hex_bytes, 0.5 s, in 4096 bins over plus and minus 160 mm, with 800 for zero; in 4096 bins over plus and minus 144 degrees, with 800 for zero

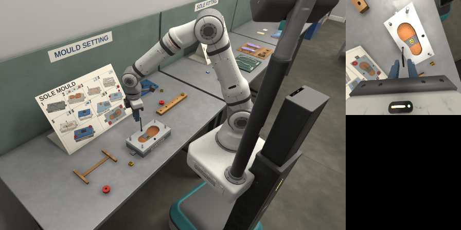R -130 737 852, 5 100 2, 44 0 -90, 22. Base. Camera 885, 4 64 77, 100 -6 0

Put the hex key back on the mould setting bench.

8007FF807800800800FF6800800800
